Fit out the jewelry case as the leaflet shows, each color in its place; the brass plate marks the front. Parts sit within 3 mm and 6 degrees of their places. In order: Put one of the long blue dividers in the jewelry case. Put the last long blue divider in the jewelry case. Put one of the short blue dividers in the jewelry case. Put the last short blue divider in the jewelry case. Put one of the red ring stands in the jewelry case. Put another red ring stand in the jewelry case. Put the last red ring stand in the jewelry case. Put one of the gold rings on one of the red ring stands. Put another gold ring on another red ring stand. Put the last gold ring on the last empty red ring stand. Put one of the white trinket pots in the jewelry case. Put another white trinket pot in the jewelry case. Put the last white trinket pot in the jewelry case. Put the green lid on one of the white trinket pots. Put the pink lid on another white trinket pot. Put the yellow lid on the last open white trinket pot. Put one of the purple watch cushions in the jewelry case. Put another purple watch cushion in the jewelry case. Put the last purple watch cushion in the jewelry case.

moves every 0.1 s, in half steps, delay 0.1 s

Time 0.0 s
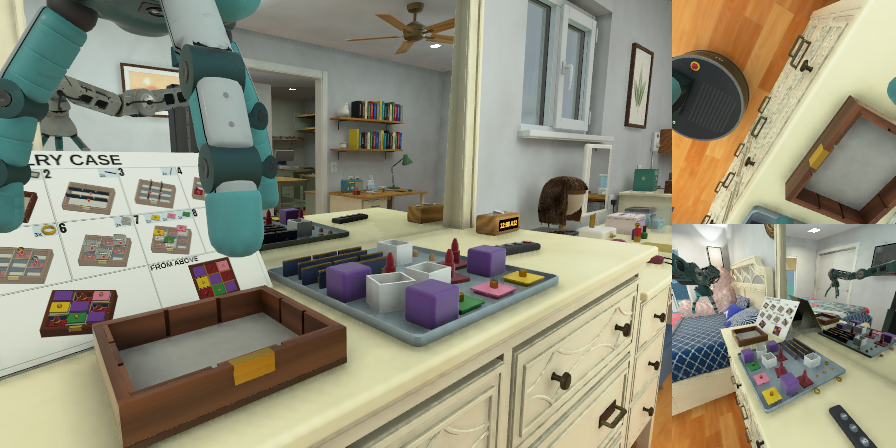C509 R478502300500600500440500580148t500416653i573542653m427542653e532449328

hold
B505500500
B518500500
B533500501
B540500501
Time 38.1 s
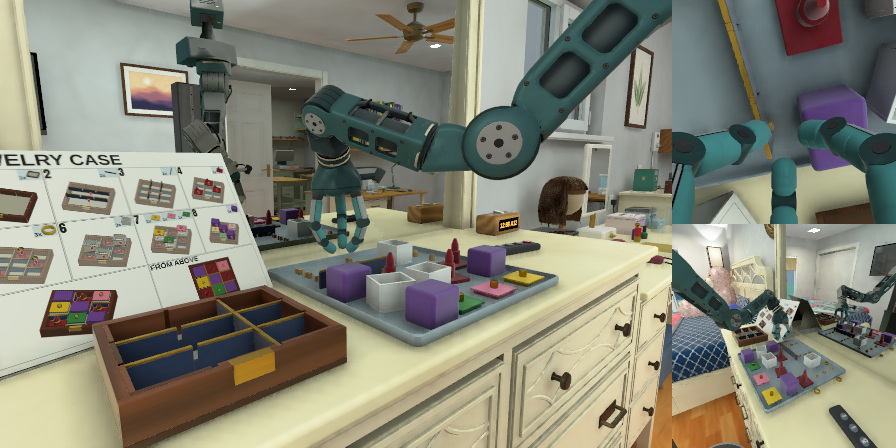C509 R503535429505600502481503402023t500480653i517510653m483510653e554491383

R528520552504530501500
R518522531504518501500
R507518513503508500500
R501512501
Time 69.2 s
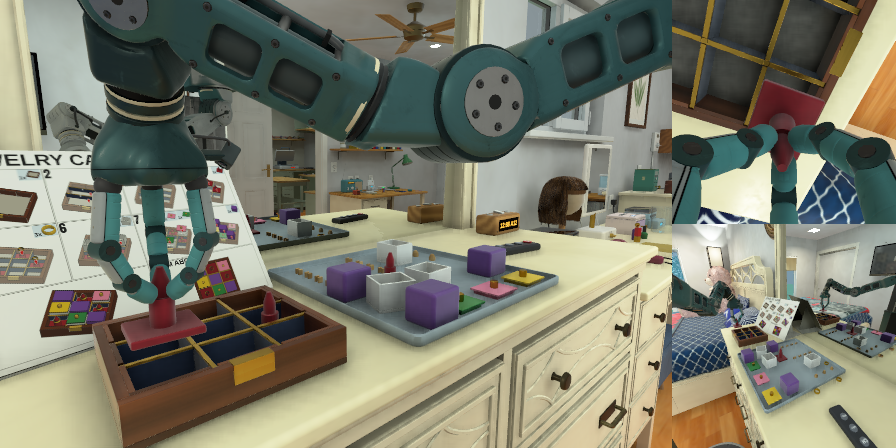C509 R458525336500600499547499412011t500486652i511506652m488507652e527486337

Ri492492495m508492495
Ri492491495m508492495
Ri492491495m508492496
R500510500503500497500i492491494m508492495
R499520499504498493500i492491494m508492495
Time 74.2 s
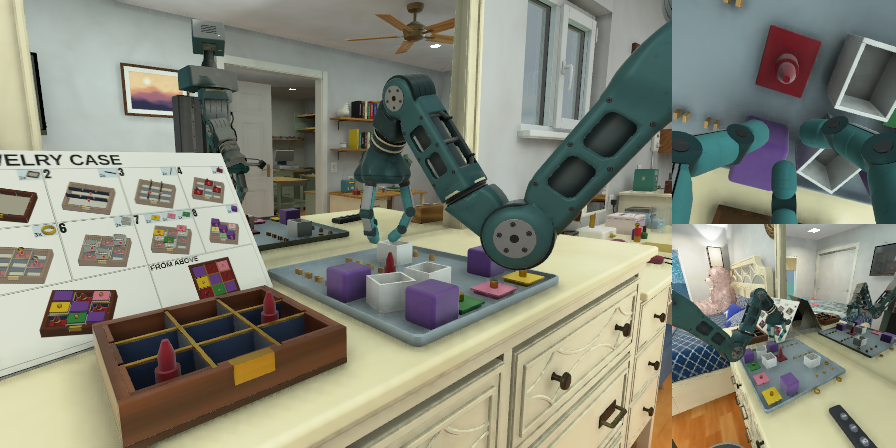C509 R520529423498600500542501409026t500479652i518511653m481511652e563523382

R522520532
R509520514501502499500
R503512503
hold
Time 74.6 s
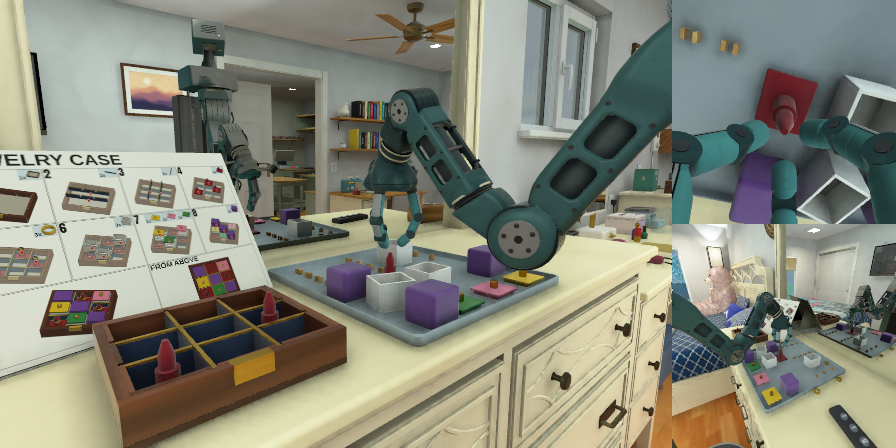C509 R524534429500600500541500409026t500479652i518511653m481511652e567524385

R500500500
hold
R500502500
R500518500
R500536500
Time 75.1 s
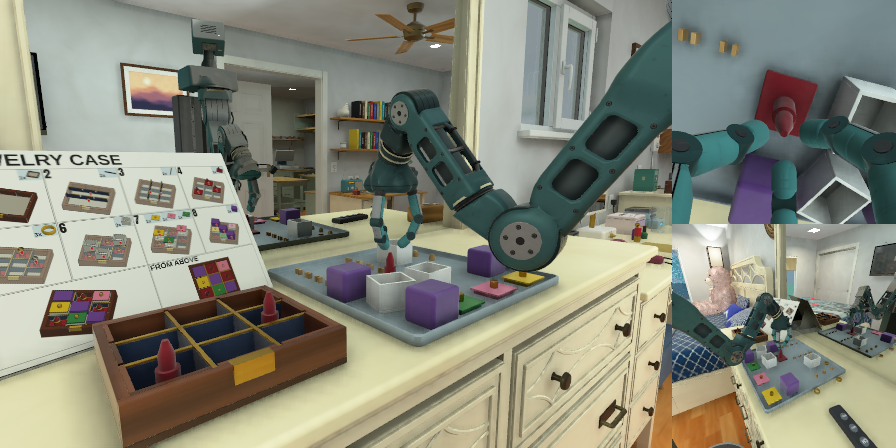C509 R524534429500600501541501409026t500479652i518511653m481511652e567524384

R500544500
R500538500t500502500i498499500m501499500
R500528500t500504500i495497500m504498500
R500514500500500500500t500504500
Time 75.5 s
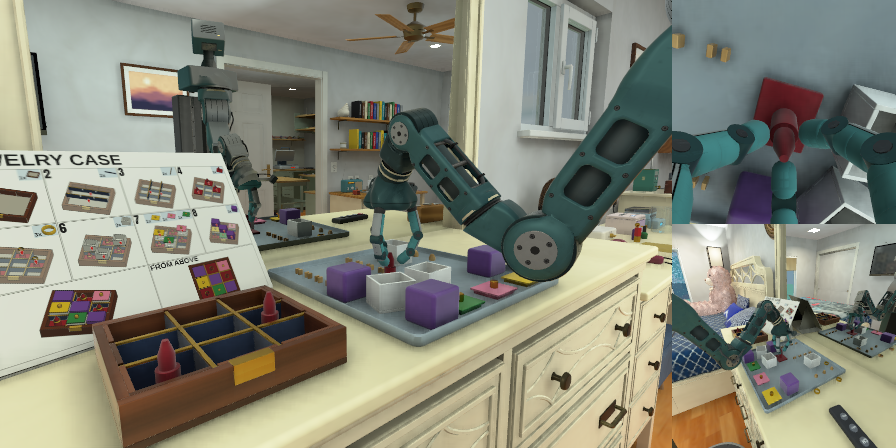C509 R524542429500600501541500409024t500480652i518510653m482510652e571527382

Rt500504500i495497500m504498500
Rt500504500i495497500m504498500
R500500500t500504500i495497500m504498500
Rt500500501i499500499m504498500
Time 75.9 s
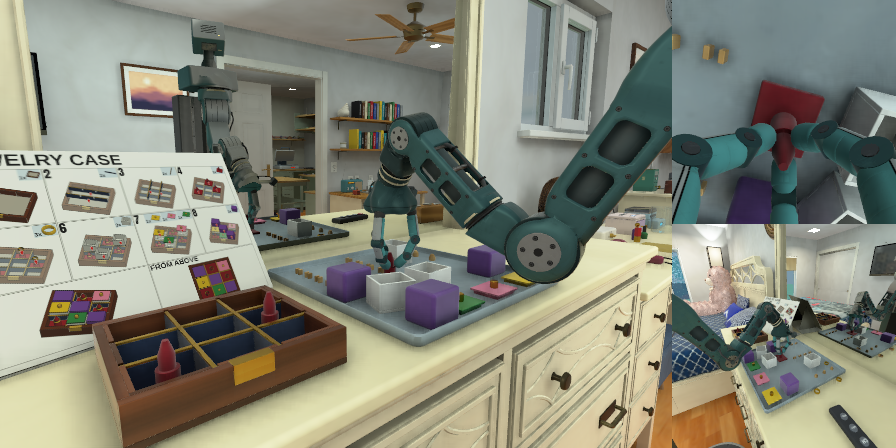C509 R524543429500600501541500409013t500485653i512507653m486508653e572527381

Rt500504498i494496496m505497497
Rt500509495i488493492m511494493
Ri487492493
R500492500
R500480500i488493494
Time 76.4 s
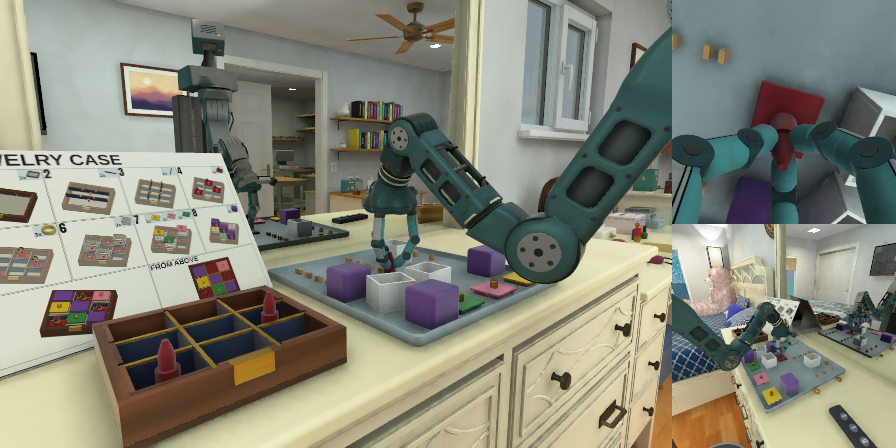C509 R524543429500600501541500409011t500486652i511506652m488507652e572527381

R497458497i489493494
R490440493
R473428479502498504500
R457426464503496506500
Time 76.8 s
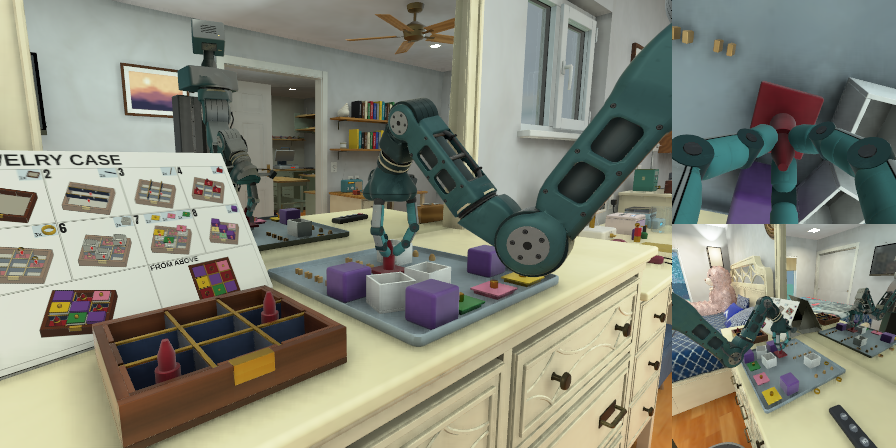C509 R523536428500600501541501409011t500486652i511506652m488507652e568525383

R435432446503496508500
R418446433503494508500
R408462423502494507500
R403476422502496507500
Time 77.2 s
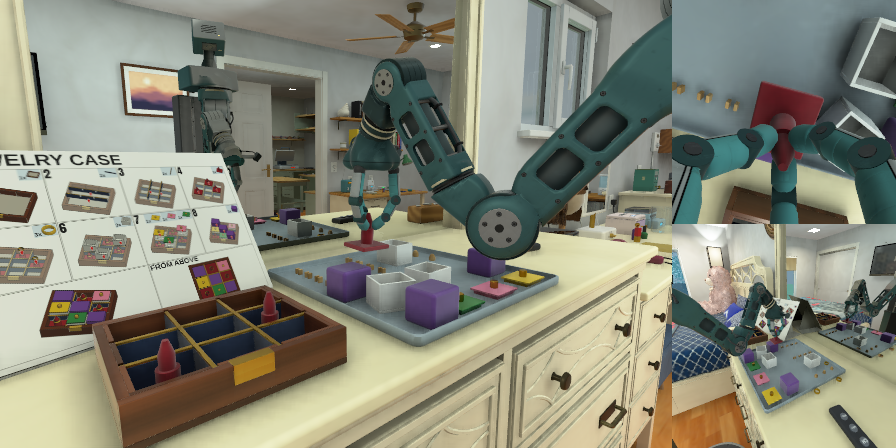C509 R511522418495600503544505410011t500486652i511506652m488507652e556518382

R402486420
R402492420500498503500
R402496420
R402500420499500499500t500510495i487492493m511493494
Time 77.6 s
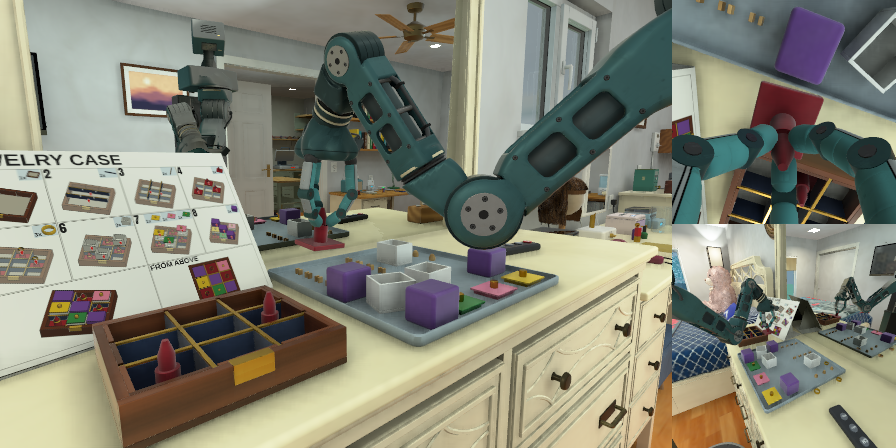C509 R490518402492600504545507411011t500486652i511506652m488507652e545512373

R401504422498502496500t500511494i486491491m513492492
R401506422497504494500t500512493i484490490m514491491
R406508424497506494500i485490490m514491491
R415510433497506494500t500512494i485490491
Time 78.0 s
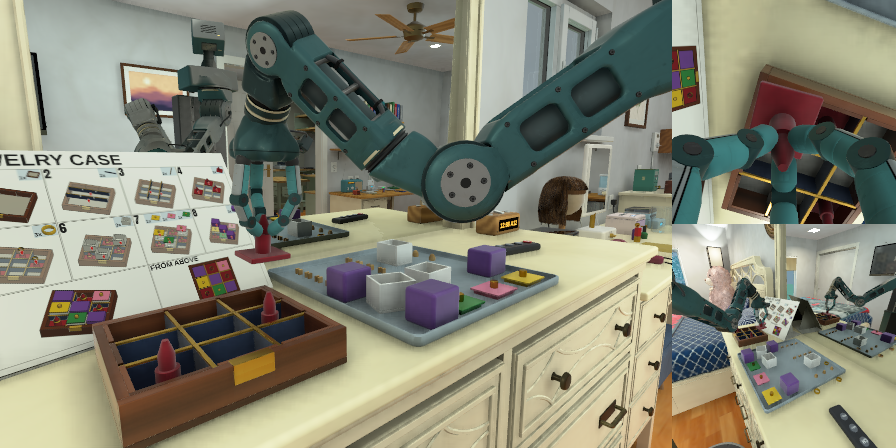C509 R470519385495600503544505410011t500486652i511506652m488507652e534501363

R431516445497504494500
R445520459496504496500
R467520477497502497500
R484518490499502499500
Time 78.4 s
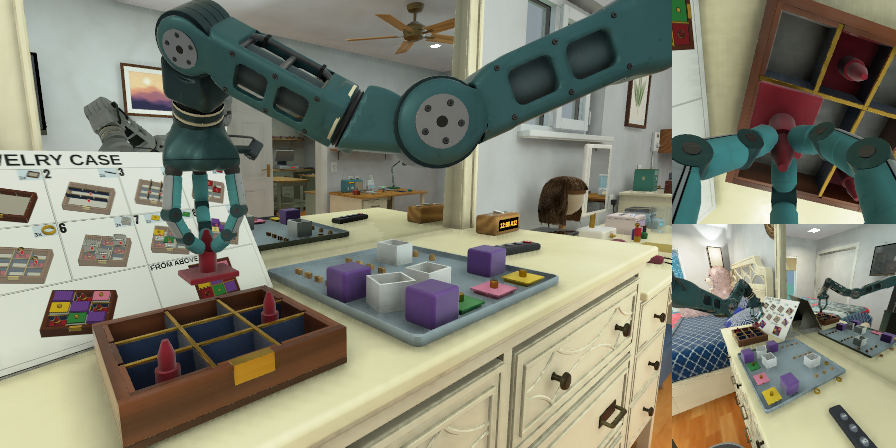C509 R454523372501600500541500409010t500486652i511506652m488507652e523484356

R497514497t500510495i488492492m512492493
R500504500t500508496i490493494m509494495
Ri490493494m509493495
Ri490493494m509493495
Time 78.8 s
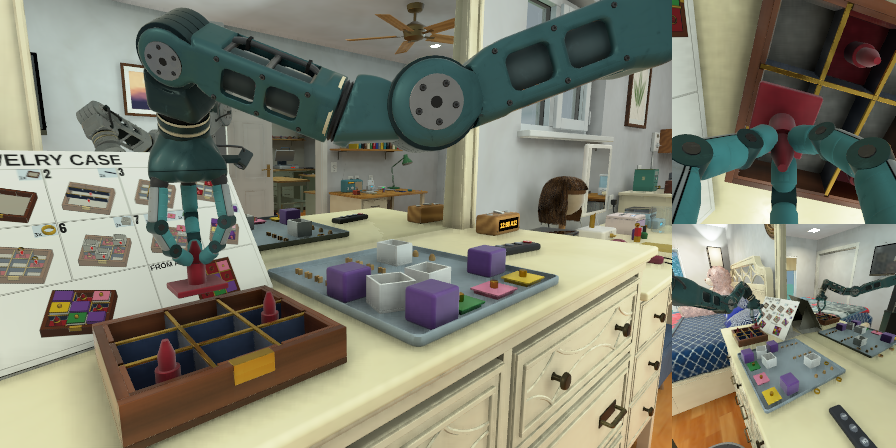C509 R453525371501600500541500409011t500486652i511506652m488507652e523483356

Rt500509496i490493494m509493495
R500510500i490493494m510493494
R500522500500500497500i490493494m510493494
R500528500i490493494m509493494
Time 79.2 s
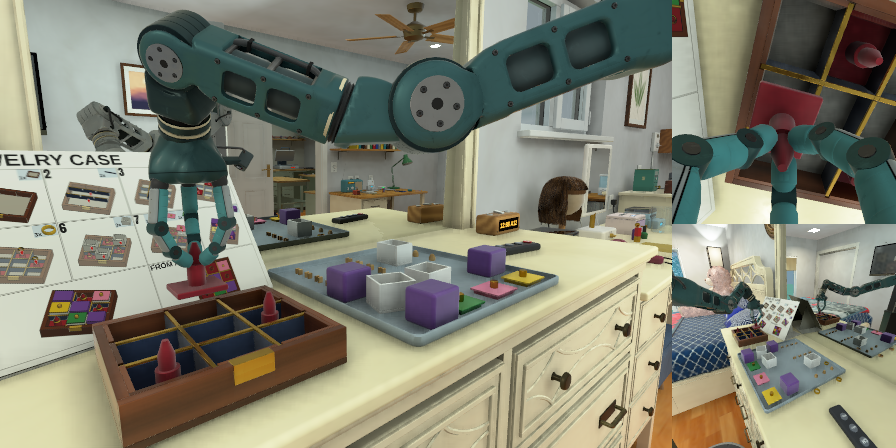C509 R453526371501600500541500409011t500486652i511506652m487507652e523484356

R500528500i490493494m509493494
R500526500i490493494m509493495
R500524500i490493494m509493495
R500524500i490493494m509493495
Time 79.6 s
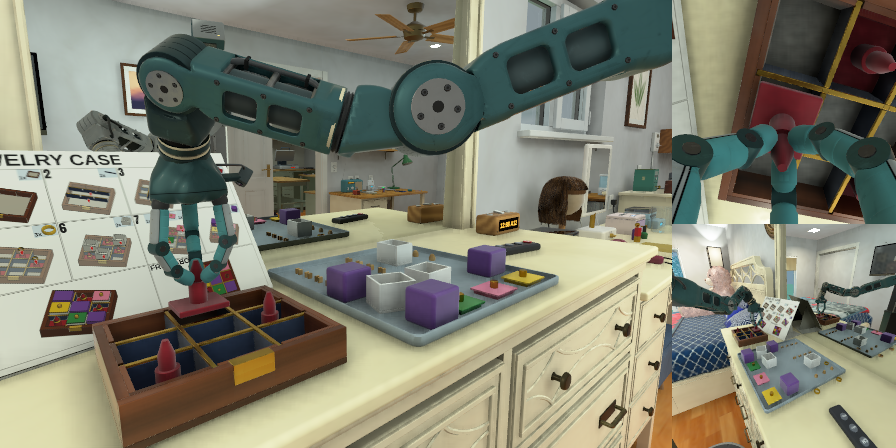C509 R453532371503600500541499409011t500486652i511506652m487507652e524484356

R501526501i490493494m509493495
R500528500i490493495m509492495
R500528500i491493495m509492495
R500526500i490493494m509492495
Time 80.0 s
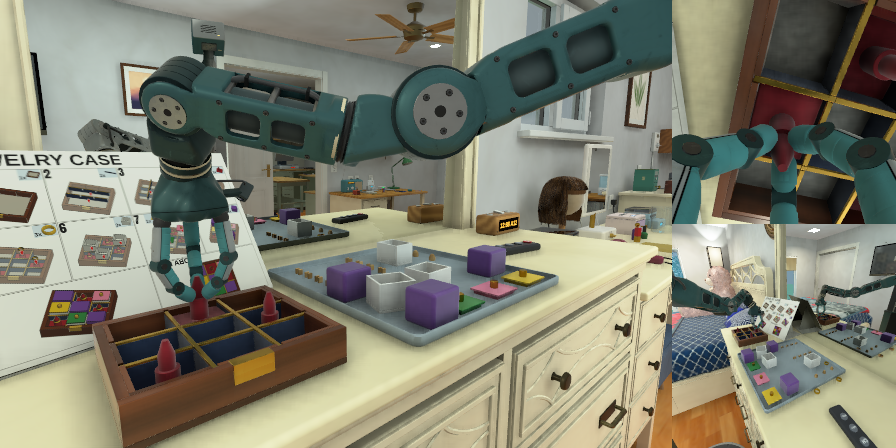C509 R453538371503600500540499409011t500486652i511506652m487507652e524485356

R500522500i490493494m509492495
R500516500i490492494m509492494
R500510500i490493494m509492494
R500506500i490492494m509492494
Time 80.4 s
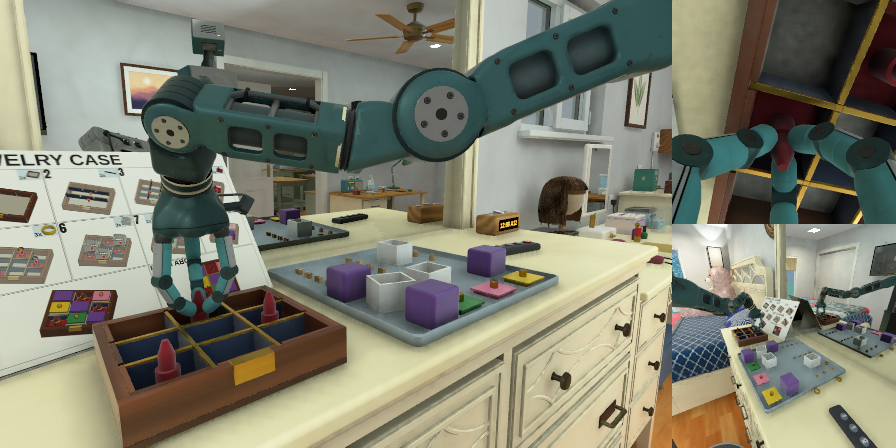C509 R453542371503600500541499409011t500486652i511506652m487507652e525486356

Ri490492494m509492495
Ri490492494m509492495
Ri490492494m509492495
Rt500507497i492494496m507494496
R500500500t500503499i497498499m503498499
R500498500t500499500i501500500m499500500
R500496500t500499500
R500494500t500498500i501501500m499501500
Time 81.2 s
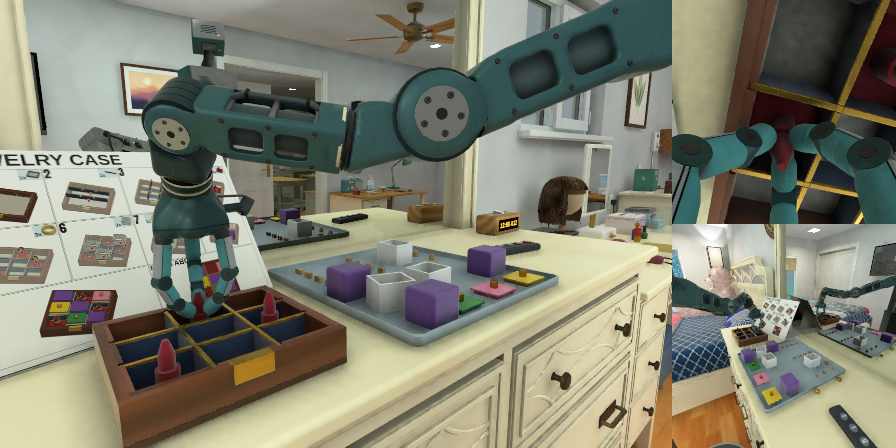C509 R453542371502600500541499409014t500484652i512507653m486508652e524486356

R500486500t500498500i502501500m498501500
R501476501t500495500i505503500m496502500
R501458501i506503500
R503446503500502500500
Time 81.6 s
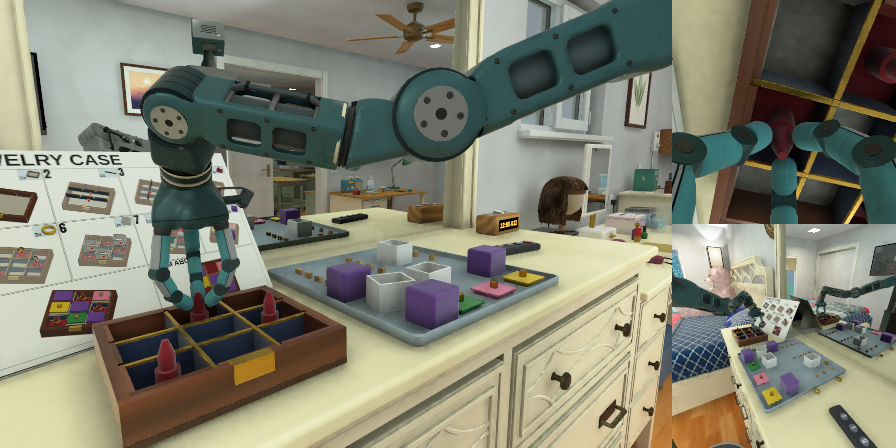C509 R453538371502600500541499409021t500480652i515509653m484509652e524486356

R507444513
R516454527500504500500
R528472543499508501500
R535486556500510503500m499500500
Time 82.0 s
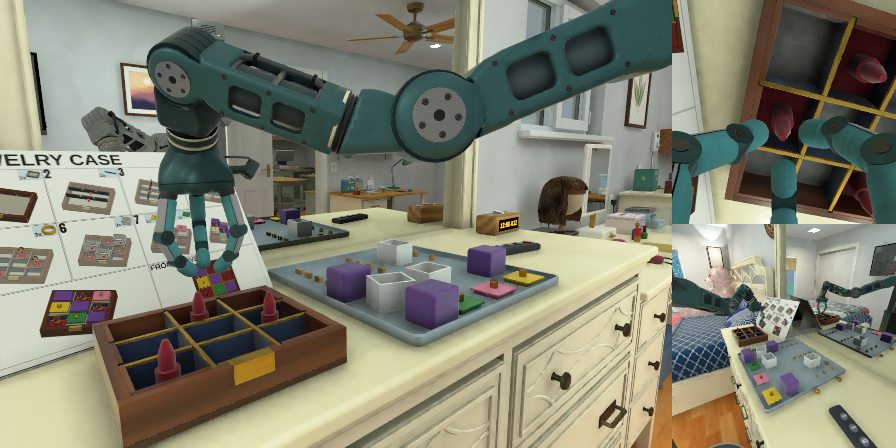C509 R455528374502600500538500408026t500479652i518511653m482510652e525486357

R538502556500510503500
R531512546500508500500
R518518528500506500500
R507518513
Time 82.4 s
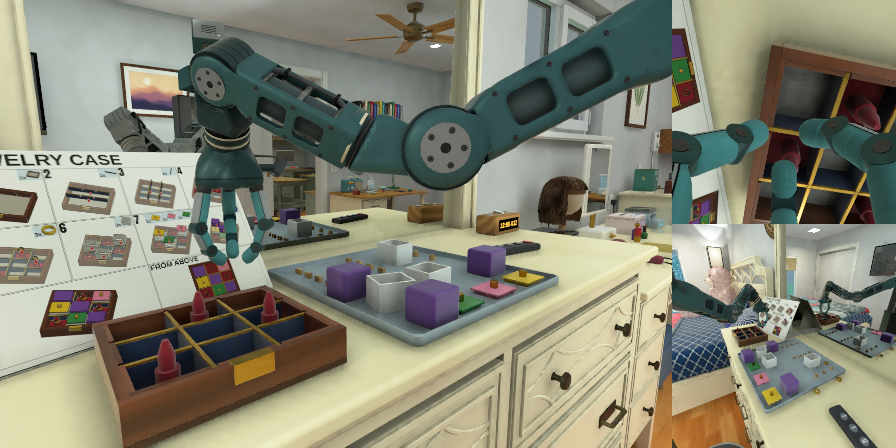C509 R462529385500600500532500405026t500478652i518511653m482511652e529494363

R503512503
hold
hold
Rt500498501i502501500m498501501
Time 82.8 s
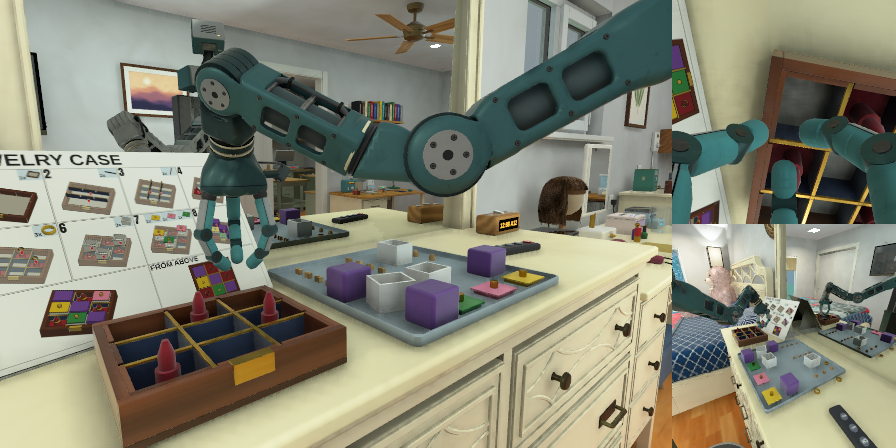C509 R462531386500600500532500405026t500478652i518511653m481511652e530496364

Rt500484505i514508504m486508505
Rt500466505i533519505m467519505
Rt500450501i546527500m455526500
Rt500455495i541523495m460523495
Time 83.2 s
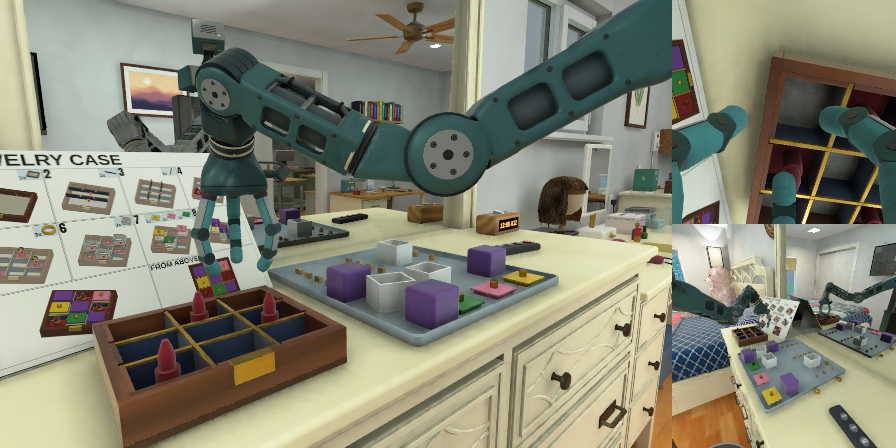C509 R462531386500600500532500405094t500444658i548528658m452528658e530495364

Rt500472495
Rt500487496
hold
hold
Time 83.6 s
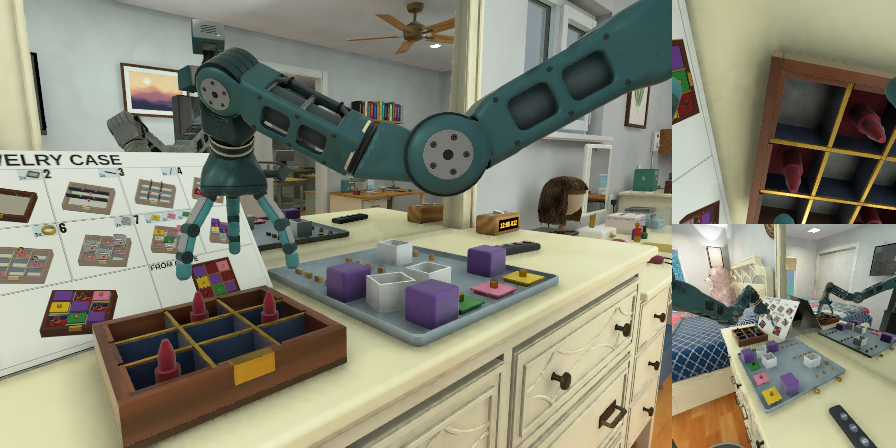C509 R462531386500600500532500405148t500416652i572542652m428541653e530495364

Rt500501500m499501500
Rt500501500
R501496501t500508500i495497500m505497500
R502488504t500513500i490495500m510494500
R510480515500502500500t500512500i490494500m510494500
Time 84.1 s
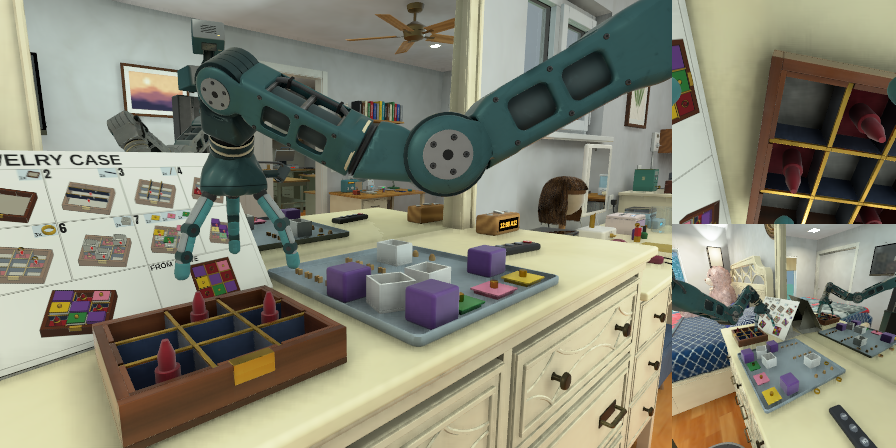C509 R462530386500600500532500405148t500418652i571541652m428541653e530495364

R523478536503504500500t500508500i490494500m509495500
R540484560504508498500t500505500i490494500m510494500
R554486585504512498500t500504500i490494500m510494500
R564490600504516498500t500505500i490494500m510494500
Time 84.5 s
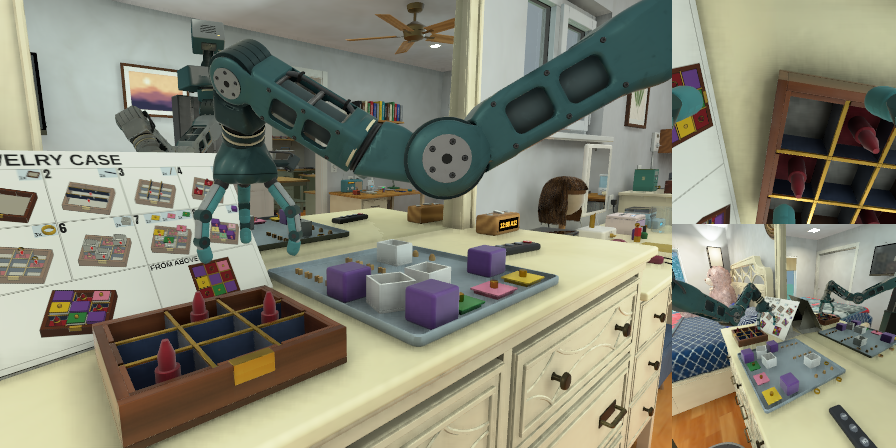C509 R467526393500600502529502404119t500432653i558533653m442534653e531497367

R569492607507516498500t500507500i490494500m510494500
R569496607507516498500t500508500i490494500m510494500
R569496607507516498500t500508500i490494500m510494500
R569498607508518500500t500508500i490494495m510494496
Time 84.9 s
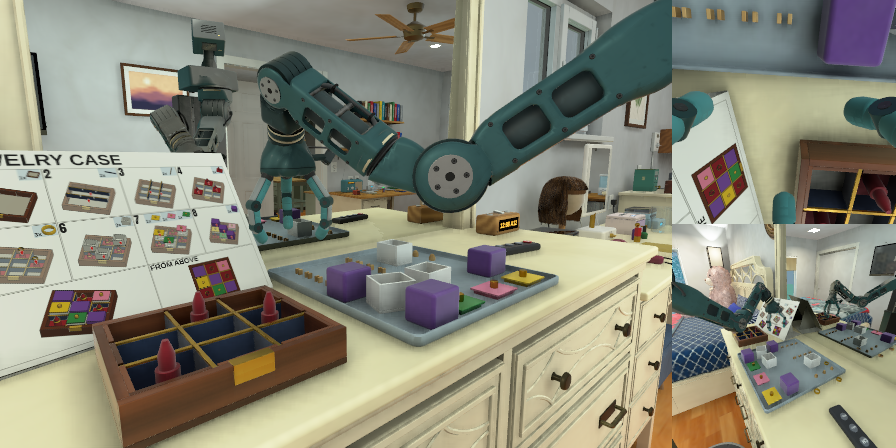C509 R482525417501600506516506402091t500441653i544525653m456526653e539503380

R570500609508518500500t500509500i490494491m510494491
R570500609508516500500t500509500i490494486m510494487
R569500607508516500500t500511497i490494489m510494488
R569504607508516500500t500512491i490494493m510495492
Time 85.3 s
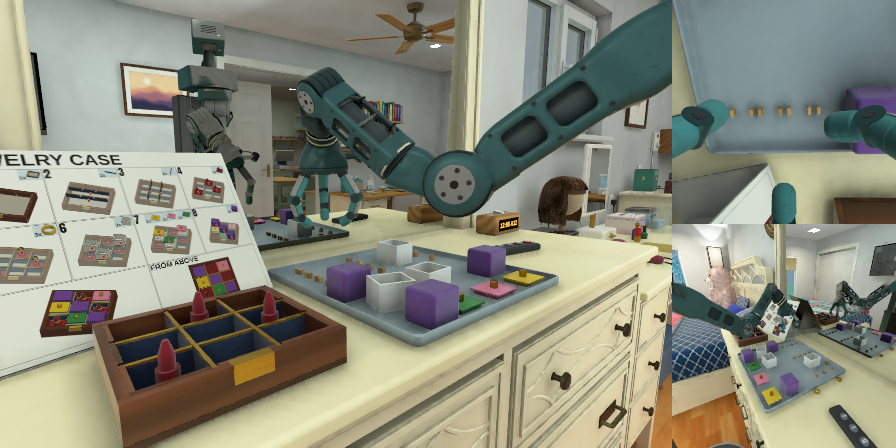C509 R495524437502599511506511401066t500450653i532518643m468519644e544505388

R569506607507516501500t500512488m508495497
R569510607507516501500t500512488i498499499m502499499
R569514607508516500500t500510492i498499499m503499499
R567520606508514500500t500508496m501499500
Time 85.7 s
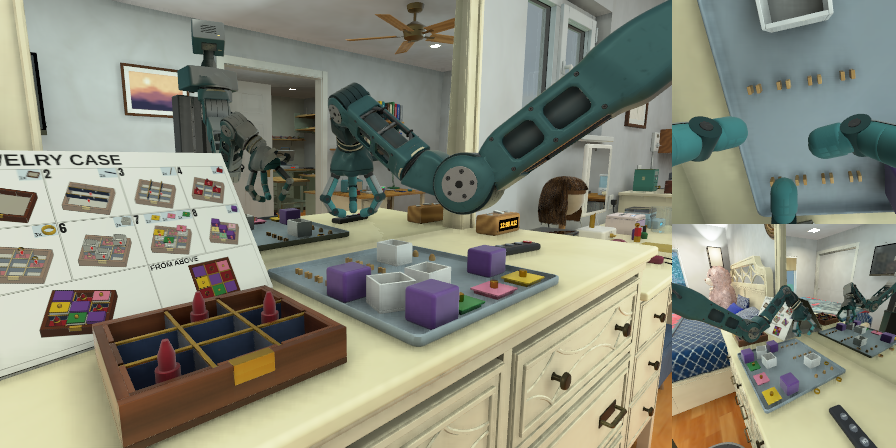C509 R509526460503599515494515401041t500466640i523513637m477513637e551505399

R567528603507514501500t500506499i498499500
R562540595507512501500t500495503i497498499m503498499
R553554581507510501500t500492502i499500500m501500500
R537562560507506501500t500500499
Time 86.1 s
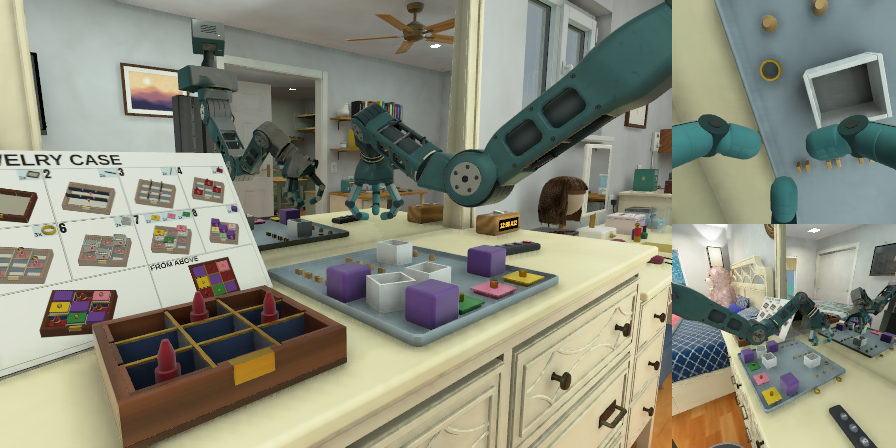C509 R523532482504598519484520403034t500473637i521512636m479512636e558504408

R521564533t500507498
R507556513t500507498
R501540501
R500522500
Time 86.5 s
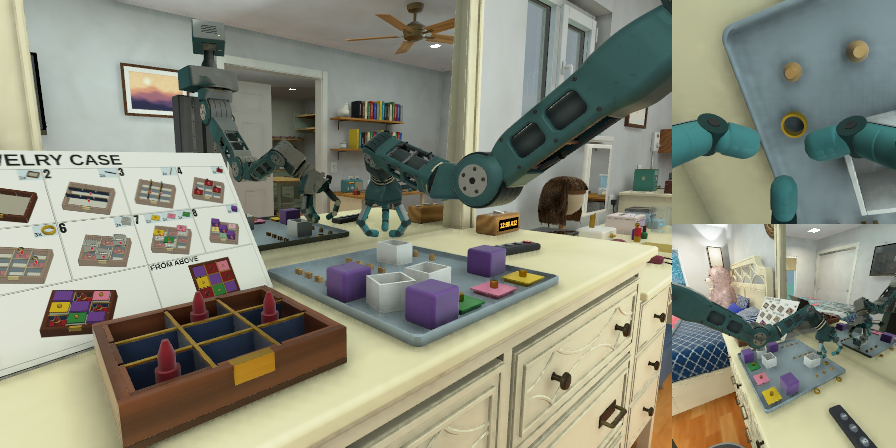C509 R529544491504598522481522404032t500475637i521512636m479512636e562505410

R499510499
hold
hold
hold
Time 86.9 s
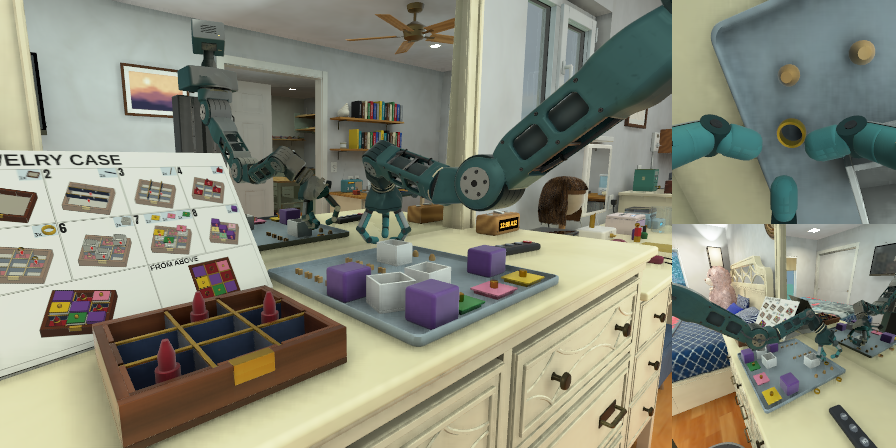C509 R529547491504597522481522404032t500475636i521512636m479512636e563506409

hold
R501518501
R503536503500502500500
R503542503
R500534503t500502500i498499500m502499500
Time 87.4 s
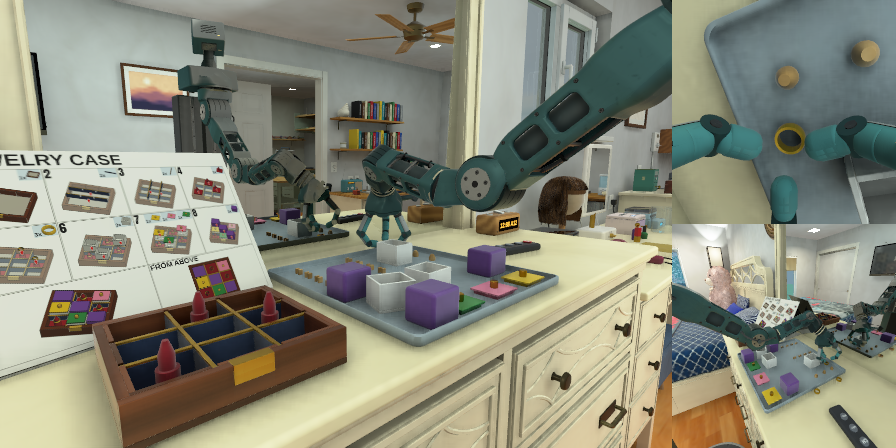C509 R529551491504597522481522404032t500475636i521512636m479512636e563506409

R500524500t500504500i496498500m504498500
R500512500t500504500m504498500
Rt500504500i496498500m504498500
Rt500504500i496498501m504498501
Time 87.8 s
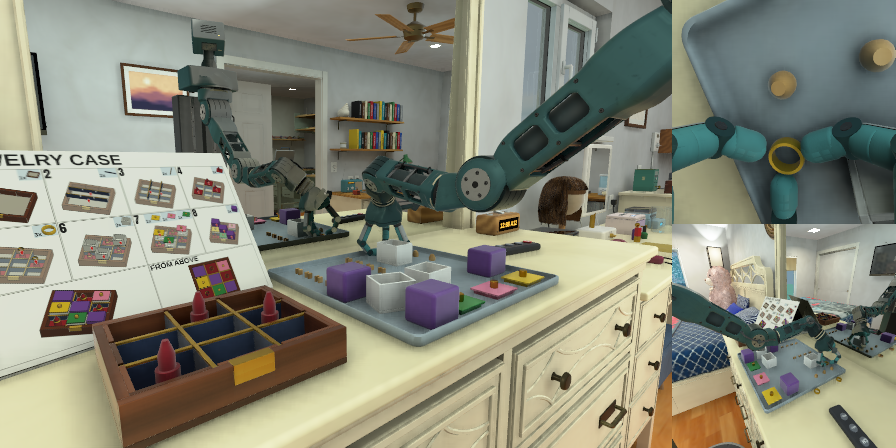C509 R529556491504597522481523405024t500479636i517510636m483510636e563506409

Rt500504500m504498501
Rt500504500i500500501m501499501
R500506500t500500498i498499498m502499498
Rt500502497i496497496m504498496
